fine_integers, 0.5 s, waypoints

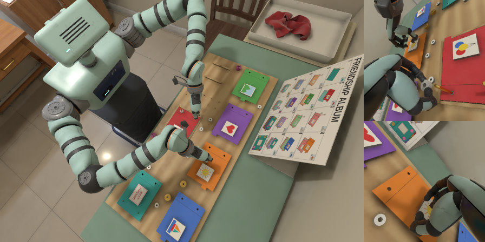R 670 -73 843, -1 0 -100, 100 7 -1, 14, tips 14 20 90, 14 58 92, 6 36 63. L 555 81 863, 0 1 -100, -62 78 1, 6, tips 15 -25 90, 15 -51 91, 5 -38 53. Base. Camera 739 -164 1551, -29 24 -93, 84 53 -13
67041,-7260,84327,-21382,-22915,102,1411,1381,2041,9020,1437,5810,9158,554,3613,6252,55508,8118,86305,10328,-29645,-122,613,1467,-2543,9010,1521,-5062,9131,515,-3769,5268,0,0,0

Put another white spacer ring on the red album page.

71157,-10347,83840,-22230,-22174,15,1449,1374,2048,9020,1487,5730,9166,556,3617,6224,55559,8138,86314,10368,-29685,-50,0,1534,-3131,8772,1613,-4518,8896,514,-3720,5332,6,-18,0
